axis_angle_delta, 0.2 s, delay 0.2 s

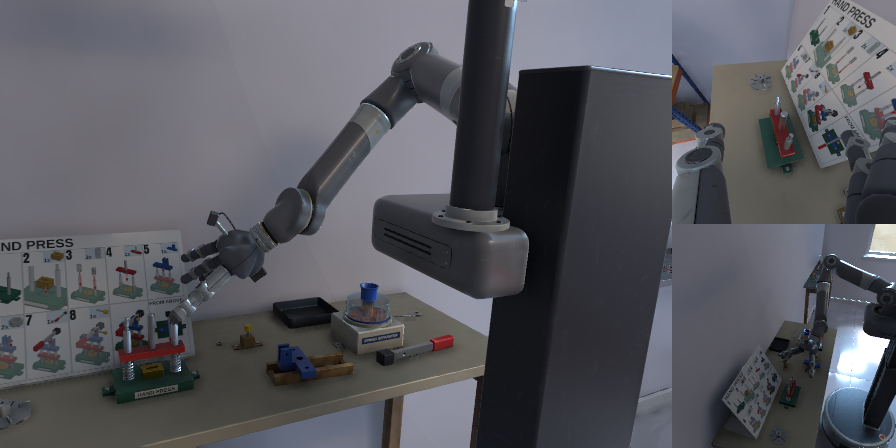R 475 393 197, 25 75 -61, 96 -27 6, 152, tips 0 -93 176, 30 124 157, 0 91 178, -30 125 157. Base. Camera -539 572 558, 88 -44 -20, -43 -90 5

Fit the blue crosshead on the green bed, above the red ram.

position: -0.8 -4.8 -0.7; rotation: -0.40 0.27 0.88 2.7; gripper: 13.5; thumb: 0.0 1.5 -0.1; index: 0.0 0.0 0.0; middle: 0.0 -1.1 0.0; ring: 0.0 0.0 0.0
base: 0.0 0.0 0.0
